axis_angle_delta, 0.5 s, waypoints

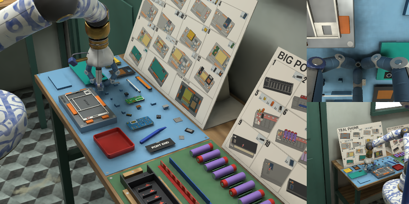R 491 67 10, 0 0 -100, 51 86 0, 12, tips 0 -14 132, 12 7 133, -12 7 133. Base. Camera 40 -1073 717, 42 74 -53, 87 -49 0

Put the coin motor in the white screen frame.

position: 0.0 0.0 0.0; rotation: -0.51 0.46 0.73 0.7; gripper: 0.1; thumb: 0.0 0.5 0.0; index: -0.4 -0.3 0.0; middle: 0.5 -0.2 0.0
base: 0.0 0.0 0.0
